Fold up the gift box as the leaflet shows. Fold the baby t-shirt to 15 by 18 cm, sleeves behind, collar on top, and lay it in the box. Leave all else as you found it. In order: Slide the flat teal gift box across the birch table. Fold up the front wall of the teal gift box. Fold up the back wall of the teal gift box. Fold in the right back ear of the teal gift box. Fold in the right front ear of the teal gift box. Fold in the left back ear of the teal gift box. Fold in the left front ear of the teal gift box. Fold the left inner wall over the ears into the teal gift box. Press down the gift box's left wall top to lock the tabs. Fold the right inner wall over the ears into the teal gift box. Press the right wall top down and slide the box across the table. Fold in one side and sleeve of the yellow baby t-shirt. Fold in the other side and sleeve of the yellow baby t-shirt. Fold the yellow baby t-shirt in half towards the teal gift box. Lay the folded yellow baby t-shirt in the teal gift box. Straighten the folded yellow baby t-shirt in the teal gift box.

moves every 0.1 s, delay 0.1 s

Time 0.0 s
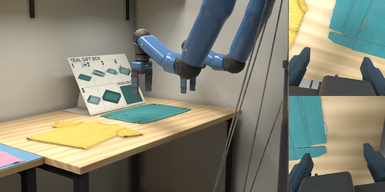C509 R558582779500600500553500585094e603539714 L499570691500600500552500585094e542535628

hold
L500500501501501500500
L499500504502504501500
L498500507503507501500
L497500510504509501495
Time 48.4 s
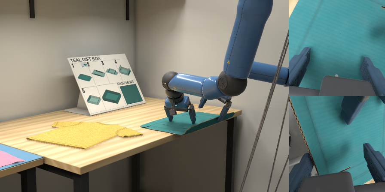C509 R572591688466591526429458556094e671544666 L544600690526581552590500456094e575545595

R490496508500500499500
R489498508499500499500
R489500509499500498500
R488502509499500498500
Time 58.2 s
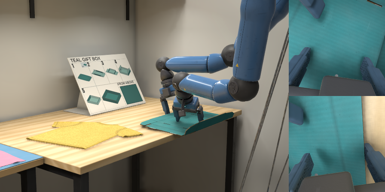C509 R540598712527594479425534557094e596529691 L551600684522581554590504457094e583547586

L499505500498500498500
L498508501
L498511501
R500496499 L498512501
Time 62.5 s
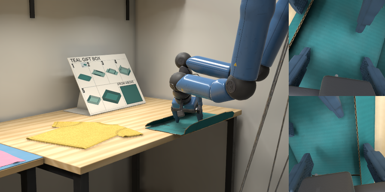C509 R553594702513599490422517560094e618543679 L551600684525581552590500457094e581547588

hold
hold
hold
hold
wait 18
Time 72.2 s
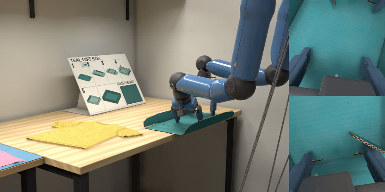C509 R568599713500600500422499562094e637547673 L551600685525581552590500457094e581547589

R506501512
R510500516
R512499518
R512494516
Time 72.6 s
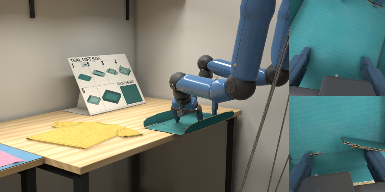C509 R571598717499600500421499562094e638547673 L551600685525581553590500457094e581547589

R511489511
R510481506 L498508501
R509477501 L498504501499500501500
R508483494502500502500 L498500501
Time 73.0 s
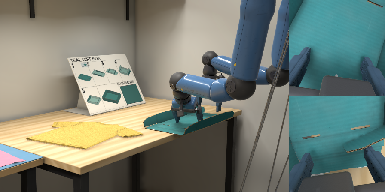C509 R577593721499600500422499562094e639548673 L551600685525581552590500457094e581547589

R508490486504500505500 L498496502500501501500
R507494477505500507500 L496495506
R506496471506500507500 L493496510
R504498470506500507500 L491499512
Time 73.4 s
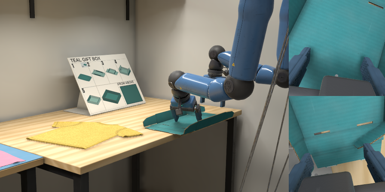C509 R580587716493600505422491562094e647548667 L549599686525582552590500456094e580547590

R502499471506500508500 L491502512
R498501472506500509500 L493505508
R496503474506500509500 L497508503
R496506483505500507500 L499508501
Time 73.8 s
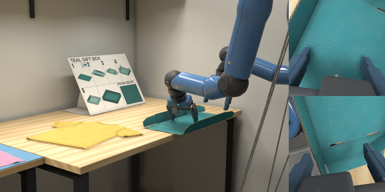C509 R581586702481597515424476560094e663546660 L546600691525582552590500456094e577545595

R497510494503499505500 L500509500
R496513501502500503500 L500510500
R495513504
R496509504
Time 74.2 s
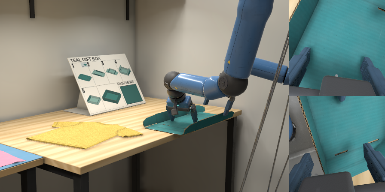C509 R580590698473594521426466558094e670544659 L546600691526581552590500456094e576545596

R498503502
L500510500
hold
hold
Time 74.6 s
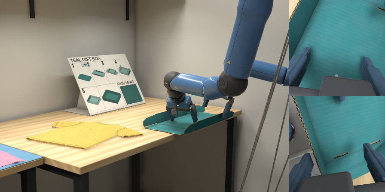C509 R579592699473594521427465558094e669545659 L546600691526581552590500456094e576545595

hold
hold
R499500501
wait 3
R492500495
R485499488
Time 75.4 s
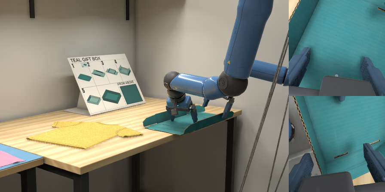C509 R579592698473594521427465558094e669545659 L546600691526581552590500456094e576545595

R482499487
R483498490
R486498496
R488498502
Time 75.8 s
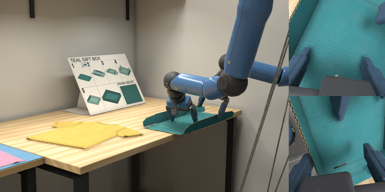C509 R572591693473594522427465558094e665546663 L546600691526581552590500456094e576545595

R489500505
R489501507
R490502508
R490504508
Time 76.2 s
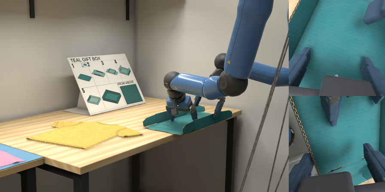C509 R568591694473594521426466558094e661547664 L546600691526581552590500456094e576545595

R490505508
R492506507
R493506506
R494506505
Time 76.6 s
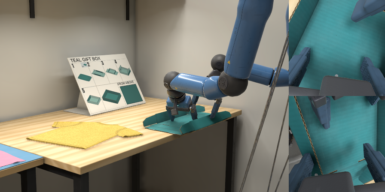C509 R565592697474594521426466558094e657547665 L546600691526581552590500456094e576545596

R495505504
hold
hold
hold
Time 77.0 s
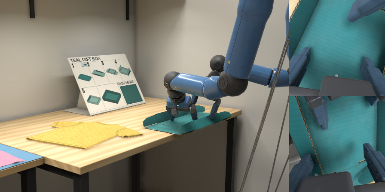C509 R565593697474594521426467558094e656547665 L546600691526581552590500456094e576545596

hold
hold
hold
hold
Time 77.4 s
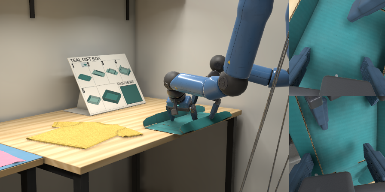C509 R565593697474594521426467558094e656547665 L546600691526581552590500456094e576545596

hold
hold
hold
hold
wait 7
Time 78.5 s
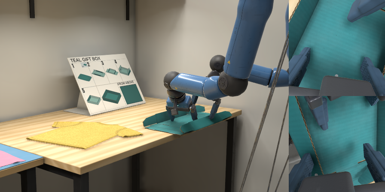C509 R565593697474594521426467558094e656547665 L546600691526581552590500456094e576545596

hold
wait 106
R500500501
R502498499
R504496497
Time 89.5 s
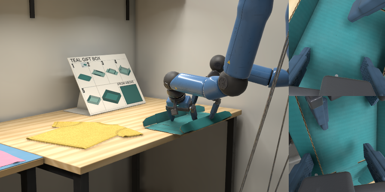C509 R565593697474594521426467558094e656547665 L546600691526581552590500456094e576545596

R506496495
R507497495
R508499495
R508501495
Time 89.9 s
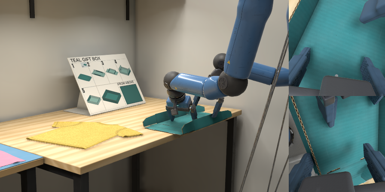C509 R568591695473594521426466558094e660547665 L546600691526581552590500456094e576545596

R508502496
R511504503498500498500
R514505510496499496500
R510504509497500496500
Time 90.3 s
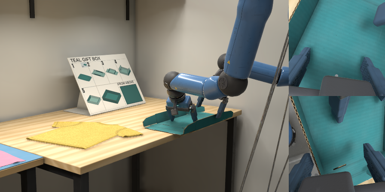C509 R572591693474594520426467559094e664546663 L546600691526581552590500456094e576545595

hold
hold
hold
R502502504499500499500
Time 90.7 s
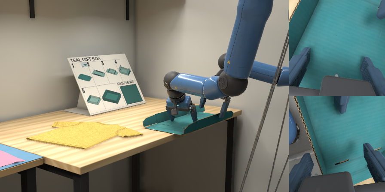C509 R575592695477596518425471559094e664546662 L546600691526581552590500456094e576545595

R505504508498500498500
R509506511497500496500
R511506514496500495500
R513507517495500494500
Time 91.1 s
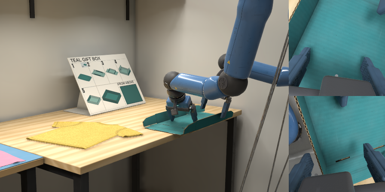C509 R578593698480597515424475560094e663546661 L546600691526581552590500456094e576545595

R514508519495500493500
R515508520495500493500
R515507521495500493500
R515507521495500493500
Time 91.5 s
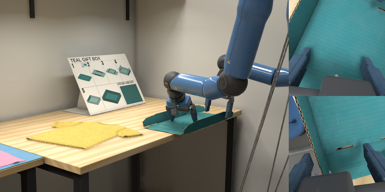C509 R584596706489599508422487561094e658547660 L546600691526581552590500456094e576545595

R515506521495500493500
R512504523497500495500
R509502525498500497500
R501501523499500498500
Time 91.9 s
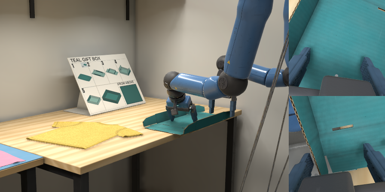C509 R591599715498600501421498562094e652548663 L546600691526581552590500456094e576545595

R492500521
R484501519
R479501517
R475500510
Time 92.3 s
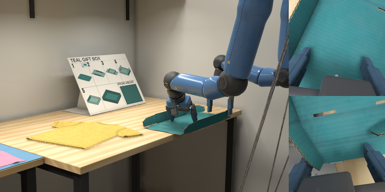C509 R589599724500600499421500562094e645548669 L546600691526581552590500456094e576545595

R474501502
R477501494
R480501487
R481501482
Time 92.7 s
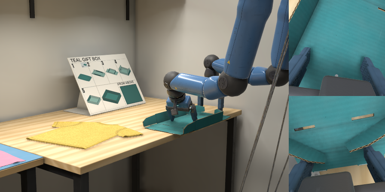C509 R578599725500600500421500562094e639547674 L546600691526581552590500456094e576545595

R482501480
R485502482
R487502485
R489501489
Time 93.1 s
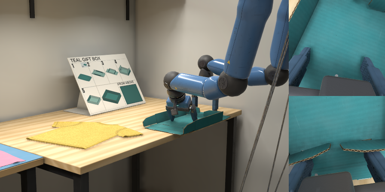C509 R571599717500600500421500562094e637547674 L546600691526581552590500456094e576545595

R492500493
R495500496
hold
hold
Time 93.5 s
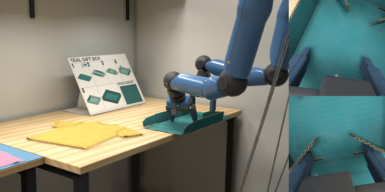C509 R568599713500600500421500562094e636547673 L546600691526581552590500456094e576545595

hold
hold
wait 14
R503501505
R507501510
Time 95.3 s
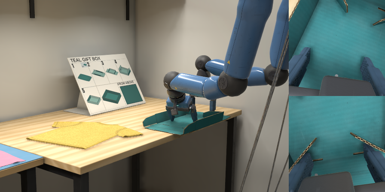C509 R568599713500600500421500562094e636547673 L546600691526581552590500456094e576545595

R510500515
R511499517
R510496516
R509492513
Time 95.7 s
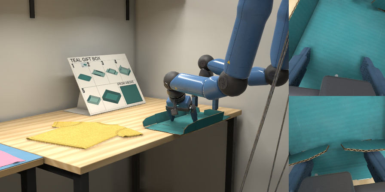C509 R572598719499600500421500562094e637547674 L546600691526581552590500456094e576545595

R506483510
R504476507 L500509499
R499479502498501501500 L500505499
R495486496496502503500 L499500499
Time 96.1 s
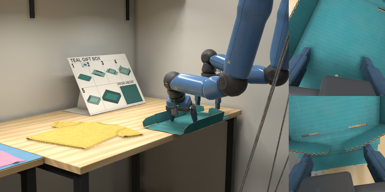C509 R576591723499600500421500562094e637547675 L546600691526581552590500456094e576545595

R488491486494503505500 L498492499
R482493477493504506500 L496484498498500502500
R481495475492504506500 L492479495494502504500
R482498476492504507500 L488478492490504506500
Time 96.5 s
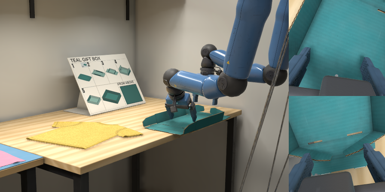C509 R570586717492599492424499565094e637547675 L544597691525583551590500456094e576545595

R481503477492504507500 L485481489488505507500
R481506477492504507500 L482485488487505507500
R482509479492503508500 L479492488488504507500
R484511481493503508500 L476498489489504506500
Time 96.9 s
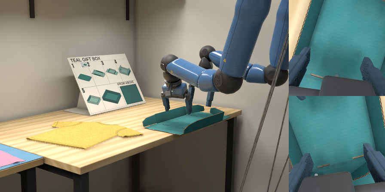C509 R562587707481596481428500570094e637547674 L538588686519592535586501450094e572543601

R487513484493503507500 L474500491489504506500
R490515487494503506500 L472500492490504507500
R493517491495502505500 L473500491490504507500
R495517494496502505500 L475501490490504506500
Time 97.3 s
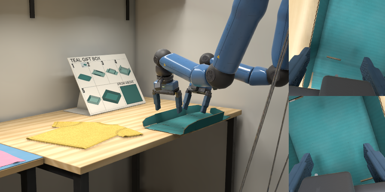C509 R556592700471591472432500573094e640548672 L527588682511598518583501444094e567540607

R497515496 L480505489492504506500
R498512497499501502500 L485509488494503505500
R499510498 L488515488495502504500
R500508499499500501500 L491518490496501503500
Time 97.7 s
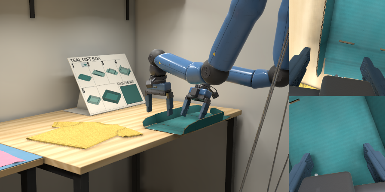C509 R554599698466589469433500575094e641548671 L517590677504600505580500440094e564537610

R500508500 L493516492497501503500
R500510500 L495512495498501502500
L498507497
hold
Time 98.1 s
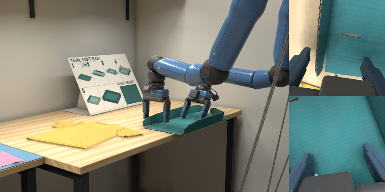C509 R554600697464588468433500575094e641548671 L515597673500600501579500438094e563537610

hold
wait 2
R500510500
L498501502
L497502503
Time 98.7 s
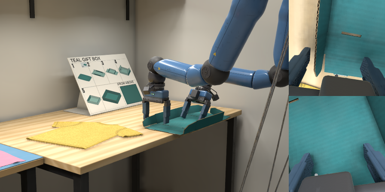C509 R554600697464588468433500575094e641548671 L514597673500600501579501438094e563537610

hold
hold
L499500501
hold
L498501498
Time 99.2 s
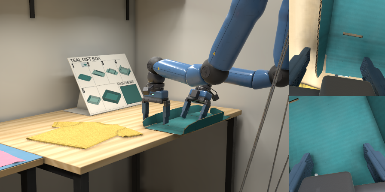C509 R554600697464588468433500575094e641548671 L514597673500600501579501438094e563537610

L497502493
L498503488
L500504484
L506503484
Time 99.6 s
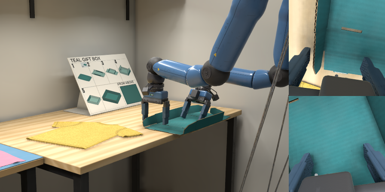C509 R554600697464588468433500575094e641548671 L514598670500600501579501438094e564538608

L514502486
L520501489499500500500
L522501493
L522502500
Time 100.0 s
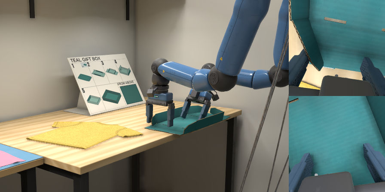C509 R554600697464588468433500575094e641548671 L519598663499600501579501438094e569542601

L523502507
L522502513
L518502518
L515501520
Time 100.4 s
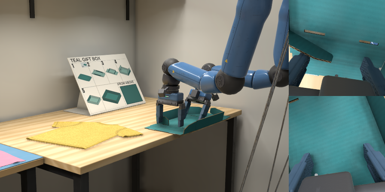C509 R554600697464588468433500575094e641548671 L530598665499600500579501438094e574544599

L513501520
L511501516
L508501512
L504500508
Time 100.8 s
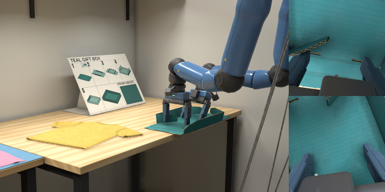C509 R554600697464588468433500575094e641548671 L536599672499600500579501438094e575543603

hold
hold
L499501501
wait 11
L495501497
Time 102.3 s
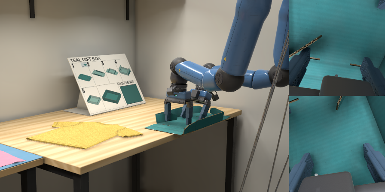C509 R554600697464588468433500575094e641548671 L538598674499600500579501438094e575542604

L491501492
L488500488
L486498485
L486495484
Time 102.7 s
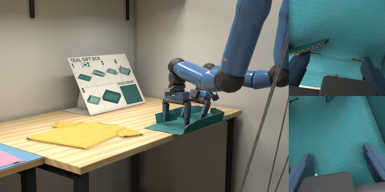C509 R554600697464588468433500575094e641548671 L535598671499600500579500438094e575543602

L488492484
L491484485
L493478486
L498483484
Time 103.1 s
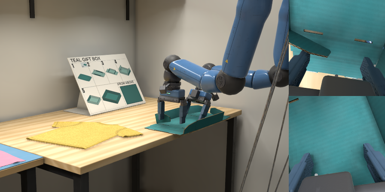C509 R554600697464588468433500575094e641548671 L530593663500600500579501438094e575544598

L503490483
L510495481
L516500479
L519505481
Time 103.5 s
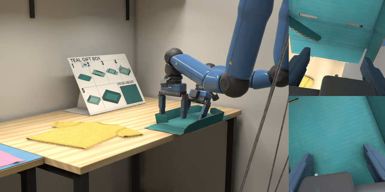C509 R554600697464588468433500575094e641548671 L532587655499600500579501438094e578546592

L518510484
L510514491
L501517497
L498517500
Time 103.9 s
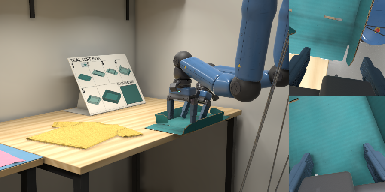C509 R554600697464588468433500575094e641548671 L539591648499600500579501438094e584548584

L498514500
L499508500
L499503501
hold
